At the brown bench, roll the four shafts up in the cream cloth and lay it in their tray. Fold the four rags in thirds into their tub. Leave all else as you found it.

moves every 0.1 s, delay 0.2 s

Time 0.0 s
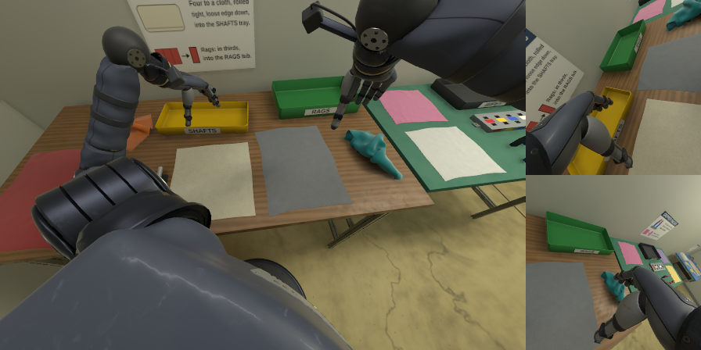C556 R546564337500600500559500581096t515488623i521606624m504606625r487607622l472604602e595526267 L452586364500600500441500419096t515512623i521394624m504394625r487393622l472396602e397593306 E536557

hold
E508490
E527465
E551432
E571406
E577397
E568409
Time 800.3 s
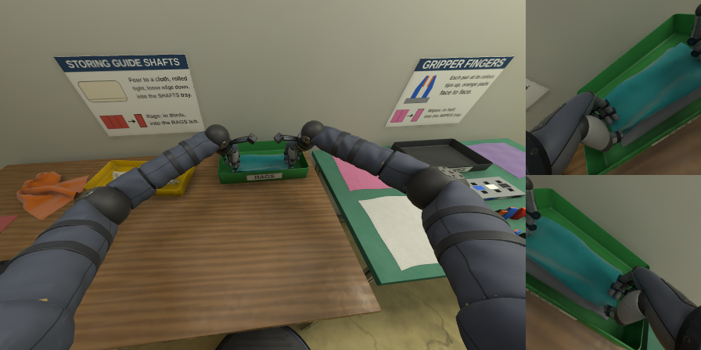C544 R526618391494600494484505599020t515529624i521564625m504564625r487565622l472566609e588567310 L472618386507600495504495400020t515471624i521436625m504436625r487435621l472434610e412579307 E500544

R500476498501500500500t500497500i500503500m500503500r500503500l500503500 L500475499502500500500t500503500i500497500m500497500r500497500l500497500
R500472498502500500500e505484500 L500472498502500500500
R500472498503500500500t500497500i500503500m500503500r500502500l500503500 L501473497502500500500t500503500i500498500m500498500r500498500l500497500e497486503
R500473498 L500473498502500500500
R500475498502500500500i500501500 L500474499502500500500i500499500r500499500
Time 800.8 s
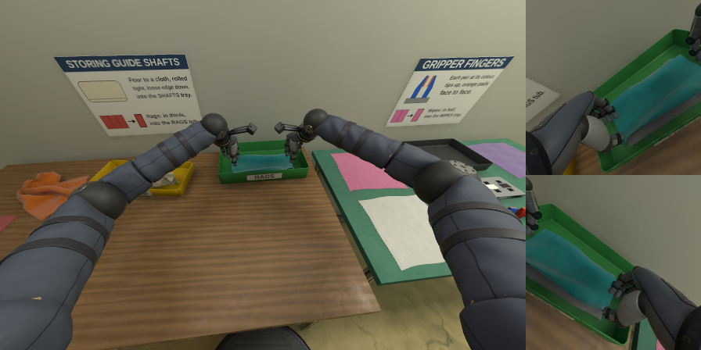C544 R526606391493600496484503599027t515526624i521568625m504568625r487569622l473570609e590560310 L472606385507600497504497400027t515474624i521432625m504432625r487432622l473430610e411574308 E500544

R501485499 L500484499
R500494500
hold
hold
E502500
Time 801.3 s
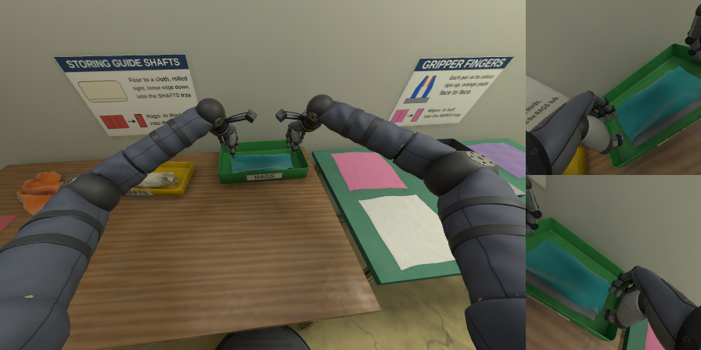C544 R527598390493600499484500599030t515524624i521569625m504569625r487569622l472572609e591558309 L472598385507600500504499400029t515476624i521431625m504431625r487430622l473428610e410571309 E500544

E516497
E543490
E578482
E610475
E633470
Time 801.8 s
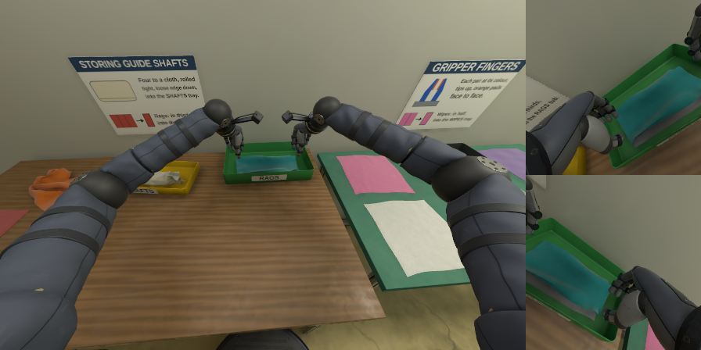C543 R536598388493600499490500600030t515524624i521569625m504569625r487569622l472572609e595558304 L481598386507600499498499400029t515476624i521431625m504431625r487430622l473428610e415571314 E503543

E643468
E641468
E626472
E599478
E562486
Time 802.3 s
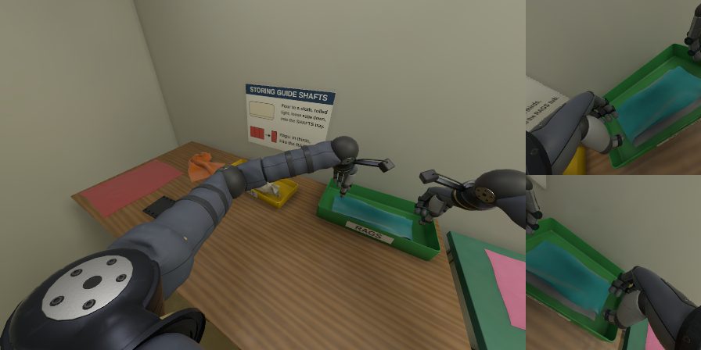C533 R633602320494600504560500580030t515524624i521569625m504569625r487569622l472572609e620562218 L592602355505600494431499428029t515476624i521431625m504431625r487430622l473428610e494575347 E546534

hold
hold
hold
hold
hold
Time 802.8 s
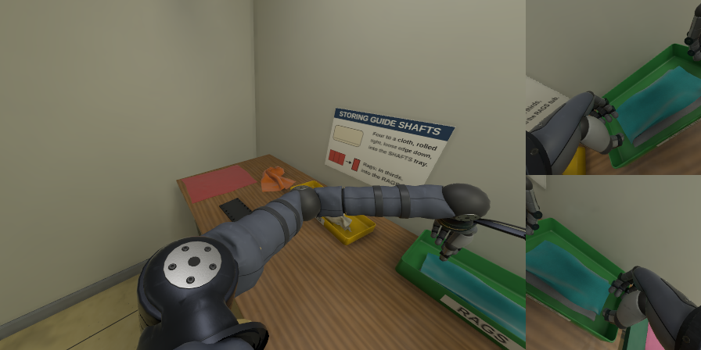C530 R654603279496600505580500560030t515524624i521569625m504569625r487569622l472572609e612563184 L623603324503600493413499450029t515476624i521431625m504431625r487430622l473428610e527576343 E562530

hold
R489497492500505500500t500499500i500501500m500501500r500502500l500501500 L499497496501506500500t500502500i500498500m500498500r500498500l500499500
R477495484500511500500t500497500i500503500m500503500r500503500l500503500 L499495491501512500500t500503500i500497500m500497500r500497500l500497500
R472493480500514500500 L498493488500514499500
R472493480500515500500t501497500i500503500m500503500r500503500l500503500 L497493488499514500500t500503500i500497500m500497500r500497500l500497500
R472494481500515500500 L498494490500514500500
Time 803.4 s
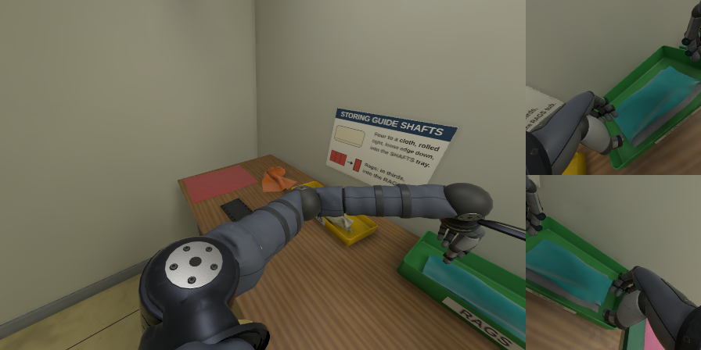C530 R646602273497600506587500549035t514522624i521572625m504572625r487572622l472574609e612562178 L623602321503600494407500462034t515478624i521429625m504429625r487428622l473426610e527576344 E562530

R472495481500515500500t500497500i500503500m500502500r500503500l500503500 L499494490500514500500t500503500i500497500m500497500r500497500l500497500
R472494481500514501500i500502500m500502500e500492492 L499494489500515500500
R473494481499514501500t500497500i500503500m500503500r500503500l500503500e500492494 L498494488500515500500t500503500i500497500m500497500r500498500l500497500
R473494481499514501500 L498494489499514500500
R474494482499514500500 L498494490499513500500i500499500r500499500e500496500
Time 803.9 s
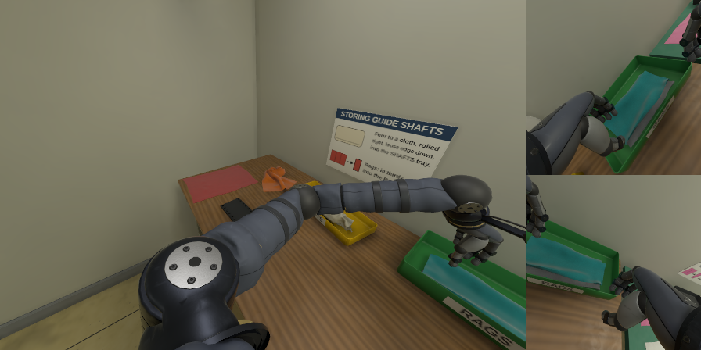C530 R633598264498600507596500527041t515519624i521575625m504575625r487575622l472578610e612560173 L622598316501600494401500486041t515481624i521425625m504425625r487424622l473422610e526575344 E562530

R484496488499509500500 L499497494500508500500e500496500
R494498496 L500499498500503500500
L500501500
hold
E499501
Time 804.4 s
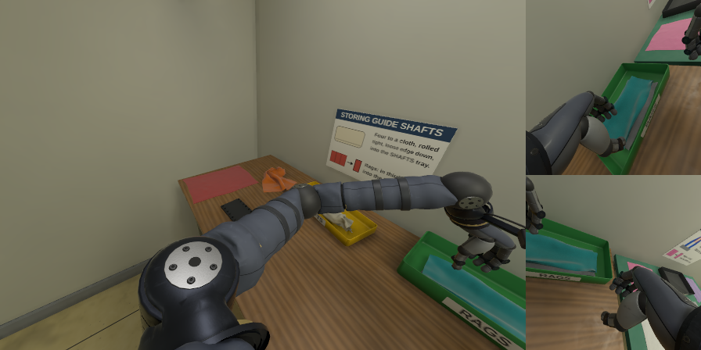C530 R625597258499600507599500511044t515518624i521576625m504577625r487577622l472579610e612559172 L622597312500600493400500501044t514483624i521424625m504423625r487423622l473421610e527575344 E562530

E484505
E457514
E422526
E391537
E368544
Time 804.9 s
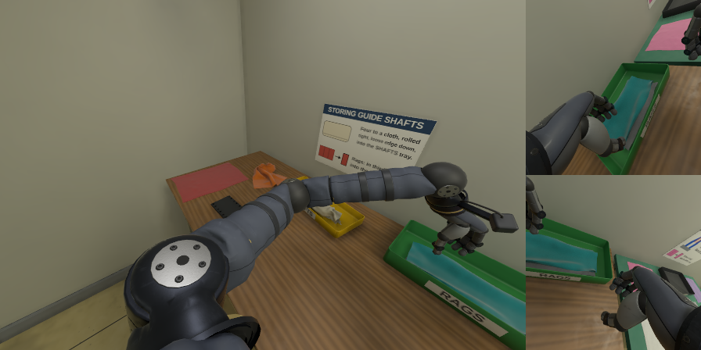C533 R619596276498600506597500526044t515518624i521576625m504577625r487577622l472579610e619558189 L608596329501600493401500486044t514483624i521424625m504423625r487423622l473421610e510573347 E554533

E358547
E362546
E379540
E408531
E444519
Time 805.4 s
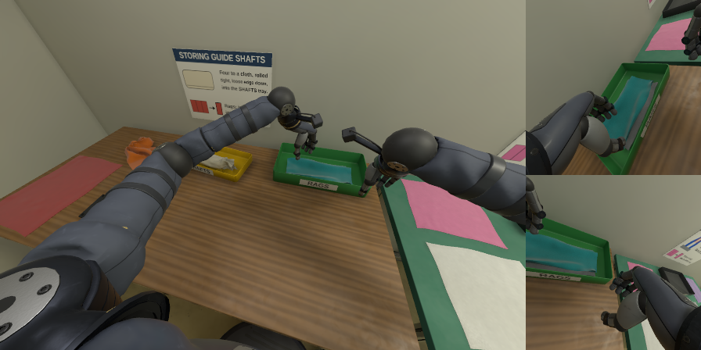C546 R558591345495600504556500583044t515518624i521576625m504577625r487577622l472579610e615553279 L515591378505600495434500425044t514483624i521424625m504423625r487423622l473421610e429568327 E513546

hold
hold
hold
hold
hold
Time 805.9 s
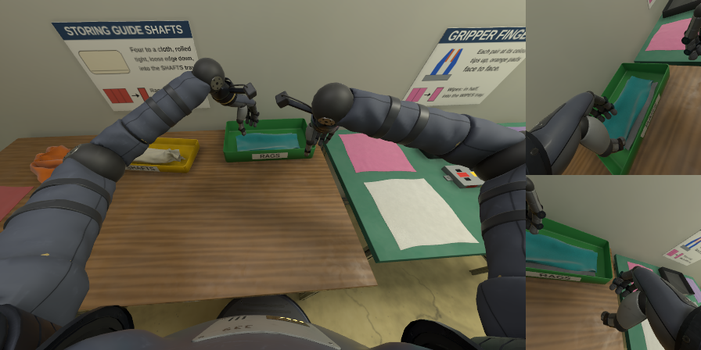C550 R535590355494600503539500592044t515518624i521576625m504577625r487577622l472579610e603551302 L486590379506600496450500414044t514483624i521424625m504423625r487423622l473421610e412567312 E502550

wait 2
B500500497
B499500491
B498500483
B496500475
R502500499 L502499499 B495500469
B495500463
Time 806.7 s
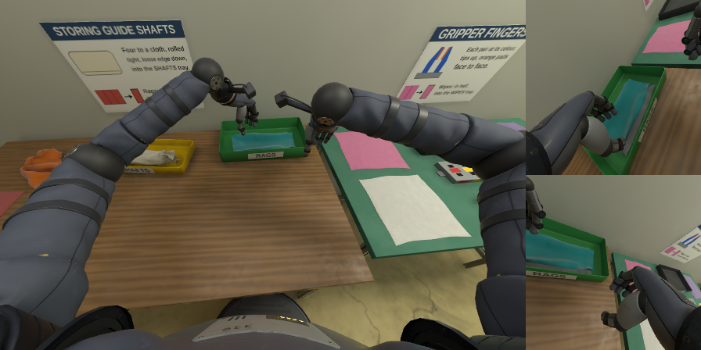C550 R535590355494600502539500592044t515518624i521576625m504577625r487577622l472579610e603551302 L486590379506600496450500414044t514483624i521424625m504423625r487423622l473421610e412567312 E502550

B495500457
B494500450
L501500500 B492500444
R501499499 B492500439
B491501435
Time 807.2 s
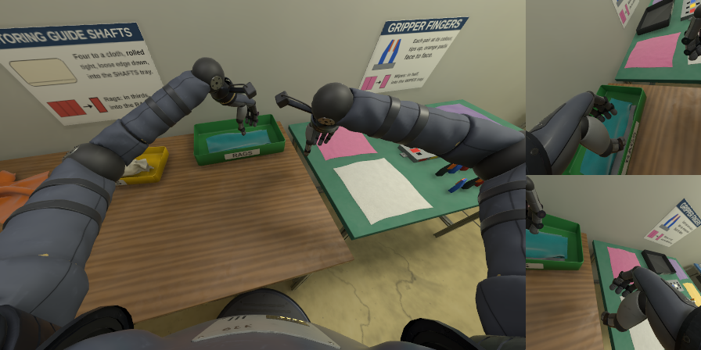C550 R535590355494600502539500592044t515518624i521576625m504577625r487577622l472579610e604551301 L487590379506600496450500414044t514483624i521424625m504423625r487423622l473421610e412567312 E502550

B491501431
L501500500 B490501427
B490501423
R501500499 B489501420
B489501418
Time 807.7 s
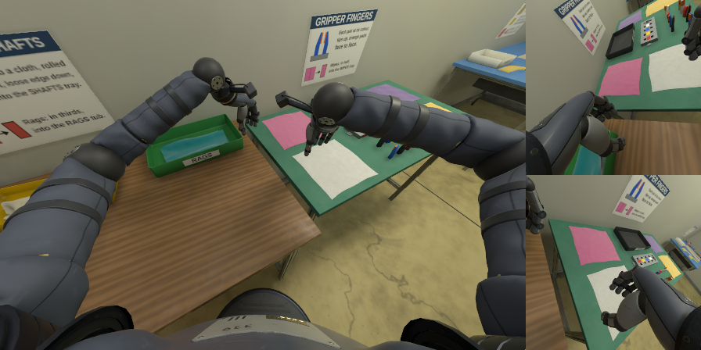C550 R535590355494600502539500592044t515518624i521576625m504577625r487577622l472579610e604551301 L487590379506600496450500414044t514483624i521424625m504423625r487423622l473421610e412567312 E502550

B489501417
R500499500500501500500 B489501415
B488501414
B488501414
B489501415
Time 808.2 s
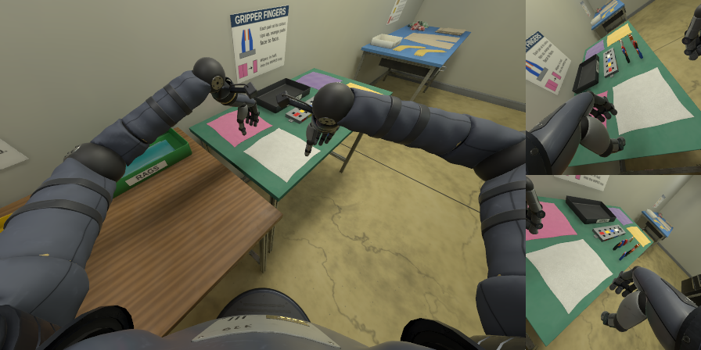C550 R535590355494600502540500592044t515518624i521576625m504577625r487577622l472579610e604551301 L487590379506600496450499414044t514483624i521424625m504423625r487423622l473421610e412567312 E502550

B489501416
B489501418
R499500499 B489501420
B490501423
B490501426
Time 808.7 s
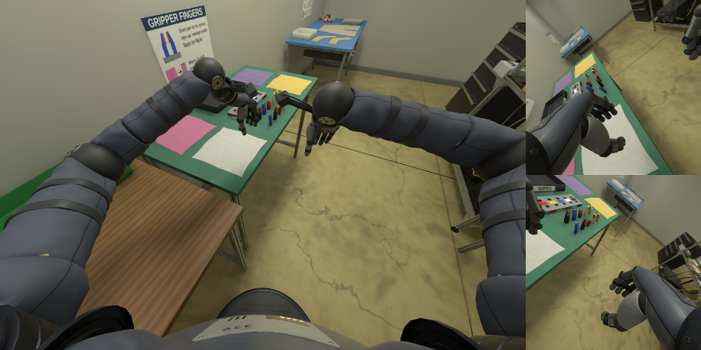C550 R535590355494600502540500592044t515518624i521577625m504577625r487577622l472579610e604551301 L487590379506600496450499414044t514483624i521424625m504423625r487423622l473421610e412567312 E502550

B491501430
R499500500 L499500500 B491501434
B492501439
B493501445
B494501450
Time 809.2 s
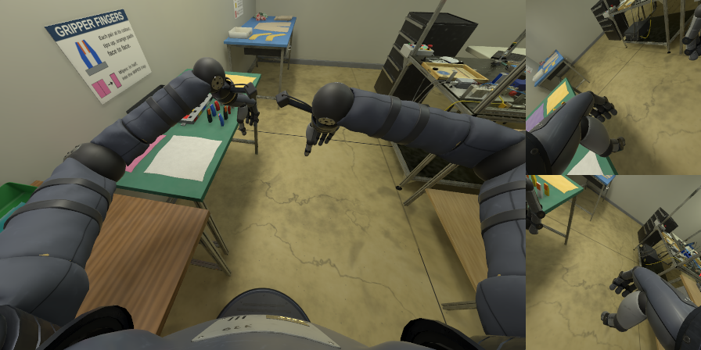C550 R535590355494600503540500592044t515518624i521576625m504577625r487577622l472579610e603552302 L487590379506600496450500414044t514483624i521424625m504423625r487423622l473421610e412567313 E502550

L499500500 B494501456
R499500500 B495501462
B496501469
R499499500500499500500 L498500500 B497501475
R499500501 B498501482
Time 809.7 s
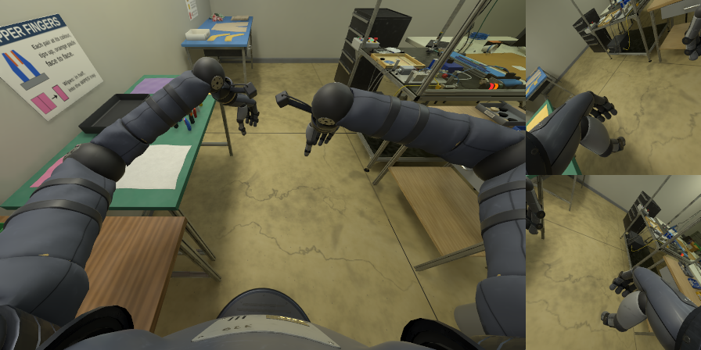C550 R535590355494600503540500592044t515518624i521576625m504577625r487577622l472579610e602552303 L487590379506600496450500414044t514483624i521424625m504423625r487423622l473421610e411567312 E502550

R498500501 L498500500 B499500489
B499500495
B495500499
B488500500
B480500501
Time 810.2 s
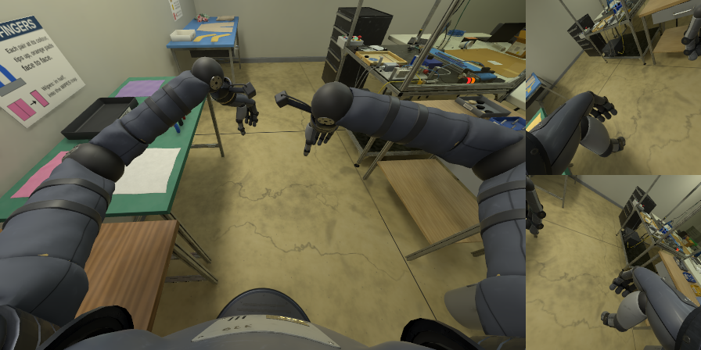C550 R535590355494600502539500592044t515518624i521577625m504577625r487577622l472579610e603552301 L486590379506600496450500414044t514483624i521424625m504423625r487423622l473421610e412567312 E502550

B472500503
B465500504
B458500504
B451500504
B445500503
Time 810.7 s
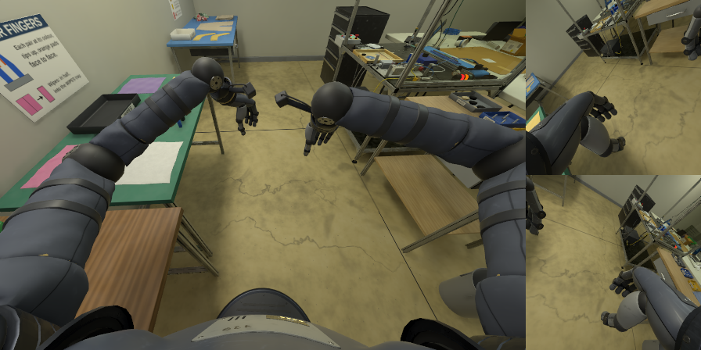C550 R535590355494600502539500592044t515518624i521577625m504577625r487577622l472579610e603552301 L486590379506600496450499414044t514483624i521424625m504423625r487423622l473421610e412567312 E502550

B440500503
B436500503
B432499503
B430499502
B428499501
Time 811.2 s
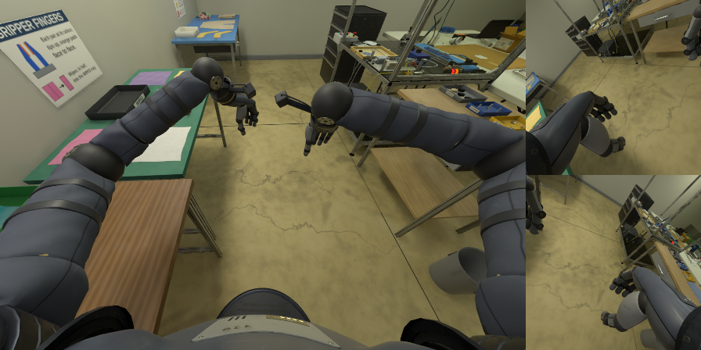C550 R535590355494600502539500592044t515518624i521577625m504577625r487577622l472579610e603552302 L486590379506600496450500414044t514483624i521424625m504423625r487423622l473421610e412567312 E502550

B427500500
B428500500
B429500500
B431500501
B434500500
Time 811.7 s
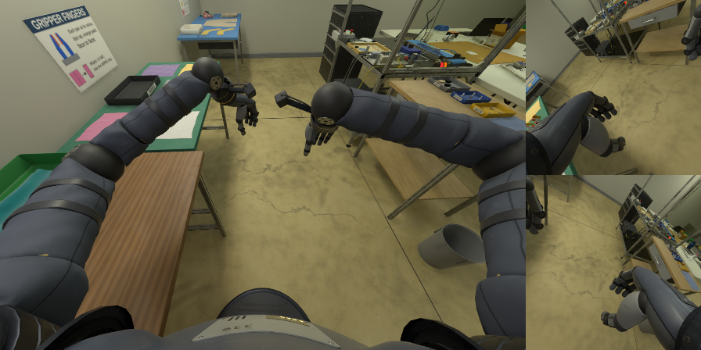C550 R535590355494600503539500592044t515518624i521577625m504577625r487577622l472579610e603552302 L486590380506600496450500414044t514483624i521424625m504423625r487423622l473421610e412567313 E502550

B438500500
B442500500
B448500500
B454500500
B461500501
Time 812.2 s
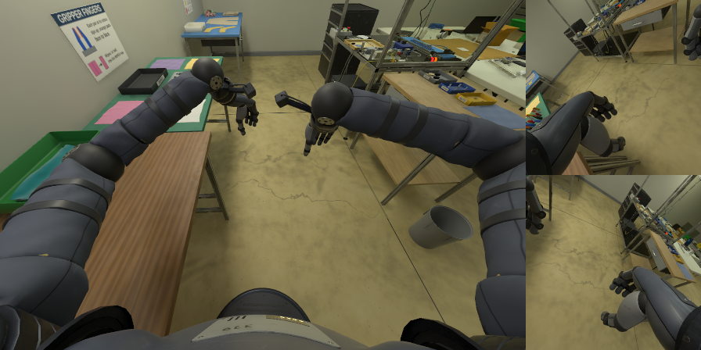C550 R535590355494600503539500592044t515518624i521576625m504577625r487577622l472579610e603552302 L486590380506600496450500414044t514483624i521424625m504423625r487423622l473421610e412567313 E502550

B468500501
B475500500
B483500500
B492500500
B498500500
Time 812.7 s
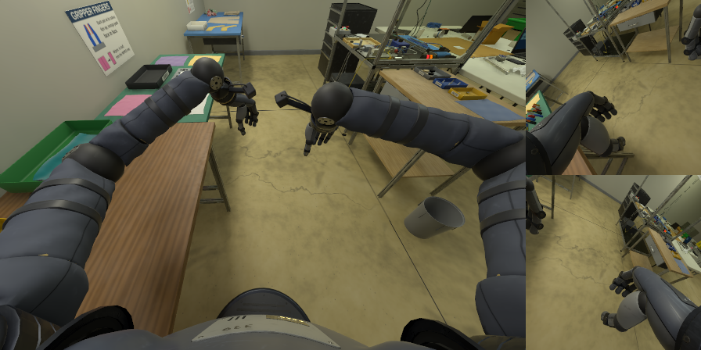C550 R535590355494600503539500592044t515518624i521576625m504577625r487577622l472579610e603552302 L486589380506600496450500414044t514483624i521424625m504423625r487423622l473421610e412567313 E502550

B500500503
B499500509
B498500515
B498500521
B498499527
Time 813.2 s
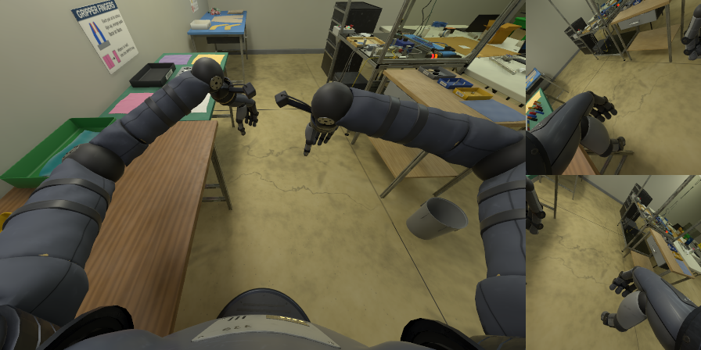C550 R535590355494600502539500592044t515518624i521577625m504577625r487577622l472579610e603552302 L486590379506600496450500414044t514483624i521424625m504423625r487423622l473421610e411567312 E502550

L499501501 B497499532
B496499536
R499499499 B496499541
L499499498 B496499546
B495499551
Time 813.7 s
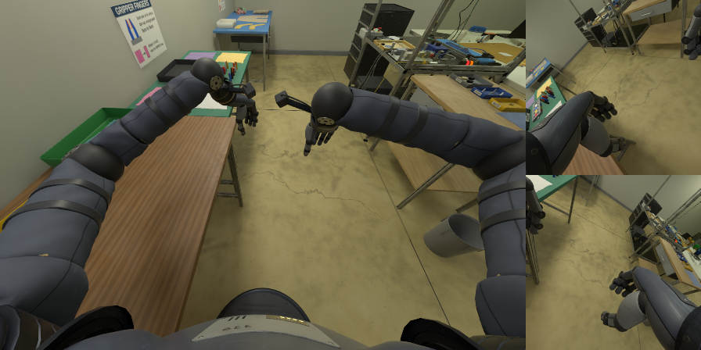C550 R535590355494600502539500592044t515518624i521577625m504577625r487577622l472579610e604552300 L486590379506600496450500414044t514483624i521424625m504423625r487423622l473421610e413567314 E502550

B494499555
R499500500 L499500500 B494499559
B494499563
B494499566
B493499570
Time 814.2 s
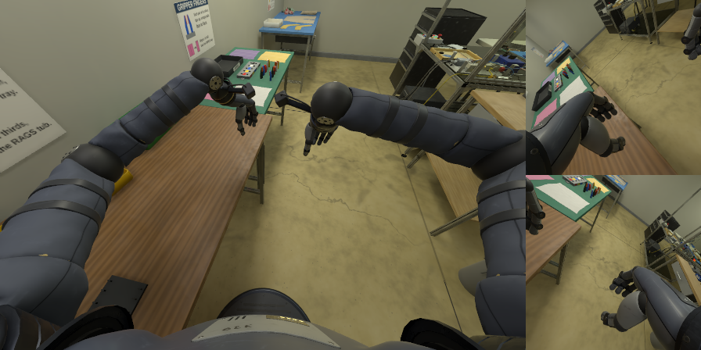C550 R534590355494600502539500592044t515518624i521577625m504577625r487577622l472579610e603552302 L486590379506600496450500414044t514483624i521424625m504423625r487423622l473421610e411567312 E502550

B493499573
B493499576
B492499578
R499500500 B492499580
L499499499 B492499582
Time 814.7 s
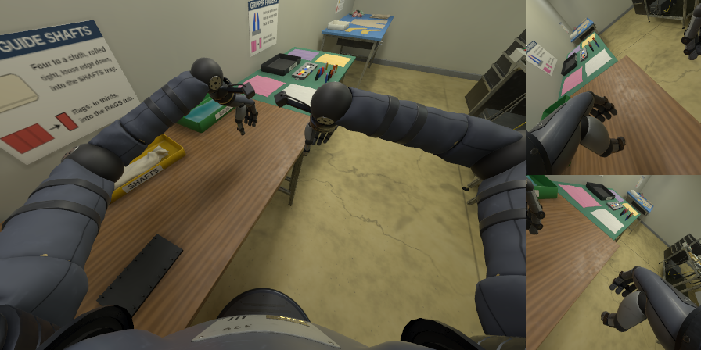C550 R534590355494600502539500592044t515518624i521577625m504577625r487577622l472579610e603552302 L486590379506600496450500414044t514483624i521424625m504423625r487423622l473421610e411567312 E502550

B492499584
B492499586
B492499587
B492499587
B492499587
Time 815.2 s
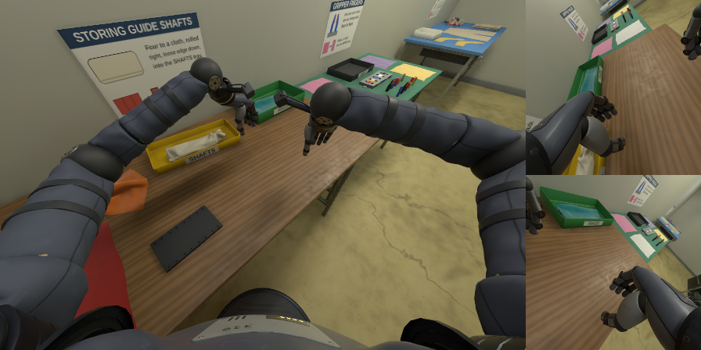C550 R534590355494600502539500592044t515518624i521577625m504577625r487577622l472579610e603552302 L485590379506600496450500414044t514483624i521424625m504423625r487423622l473421610e411567312 E502550

B492499588
B491499588
B491499587
B492499585
B493499584
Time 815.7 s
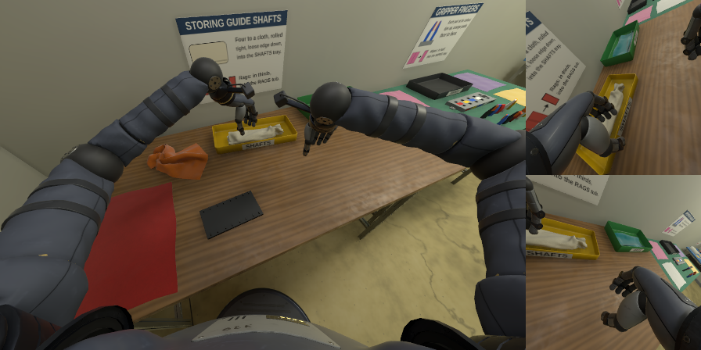C550 R534590355494600502539500592044t515518624i521577625m504577625r487577622l472579610e603552302 L485590379506600496450500414044t514483624i521424625m504423625r487423622l473421610e411567312 E502550

B493499583
B492498582
B492498579
L500499499 B493499575
B494499572
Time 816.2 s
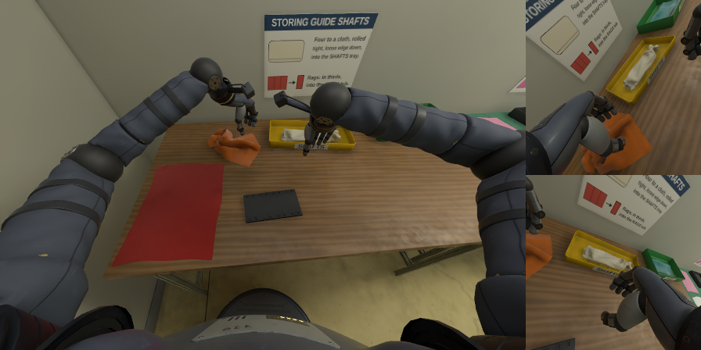C550 R534590355494600502539500592044t515518624i521577625m504577625r487577622l472579610e603552302 L485590379506600496450500414044t514483624i521424625m504423625r487423622l473421610e411567312 E502550

R502500500 B494499571
B494499568
B494499564
B494499559
L501500499 B495499555
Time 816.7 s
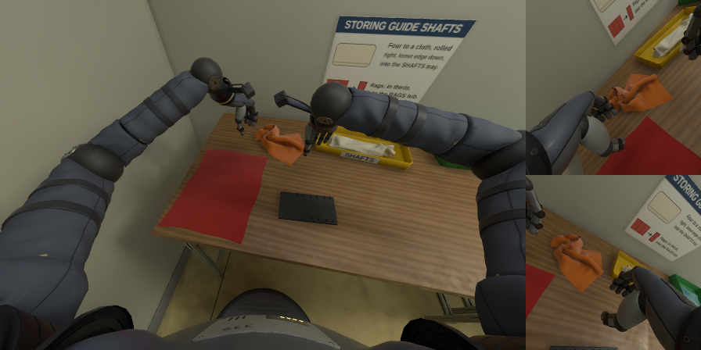C550 R534590355494600502539500592044t515518624i521577625m504577625r487577622l472579610e603552302 L486590379506600496450500414044t514483624i521424625m504423625r487423622l473421610e411567312 E502550

B496499551
B496499547
L501500500 B496499543
B497499537
R501500499 B497499532
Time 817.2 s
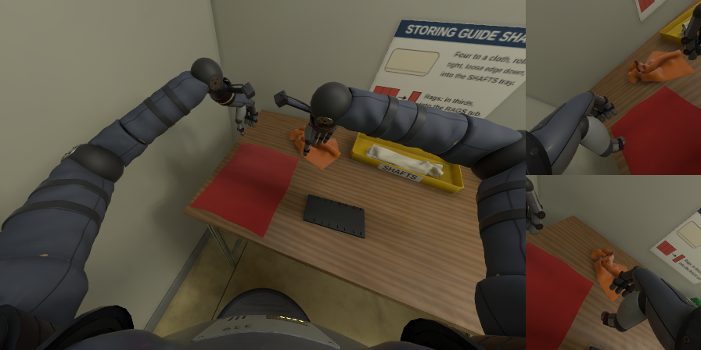C550 R534590355494600502539500592044t515518624i521577625m504577625r487577622l472579610e603552302 L486590379506600496450500414044t514483624i521424625m504423625r487423622l473421610e411567312 E502550

B498499528
L501500501 B498499523
R501500500 B499499517
L501500500 B499499511
B500499506
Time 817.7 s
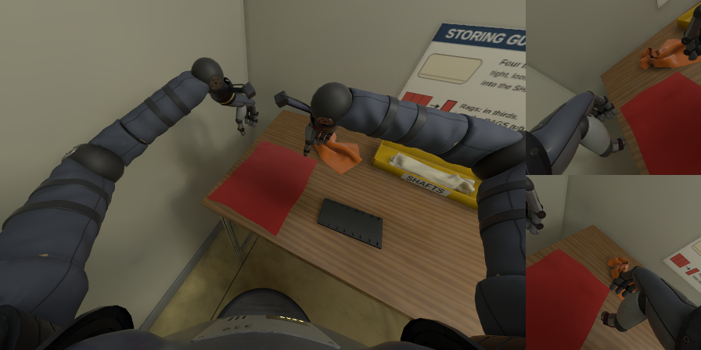C550 R534590355494600502539500592044t515518624i521577625m504577625r487577622l472579610e603552302 L486590380506600496450500413044t514483624i521424625m504423625r487423622l473421610e412567312 E502550

hold
hold
R502515498500501500500i500499500m500499500r501499500l500499500 L502515500500501500500t501500500m500501500l500501500 B500500500
R504529496501502500500t500502500i499500500 L505530500501502500500t501499500r500501500
R505537495501503500500t500501500i500499500r500499500 L507537500501503500500i500501500
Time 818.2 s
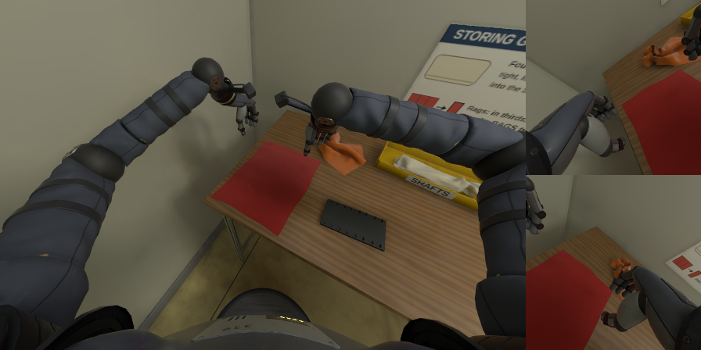C550 R535590355494600503539500592044t515518624i521576625m504577625r487577622l472579610e603552302 L486590380506600496450500414044t514483624i521424625m504423625r487423622l473421610e412567312 E502550

R505536495501503500500t500501500r500499500l500499500 L507536500501503499500l500501500
R505536495501503500500i500499500m500499500e503515496 L506536500501503499500t500495500i500503500m500501500
R505536495501503499500i500501500m500499500r500499500 L505536500501503500500t499500500i500501500m501500500r500501500
R504536495501503499500t500505500i500498500m500499500 L506535500501503500500t500495500i500503500m500502500
R504533495500503500500t500501500i500499500 L506534500t500501500i499500500m500501500
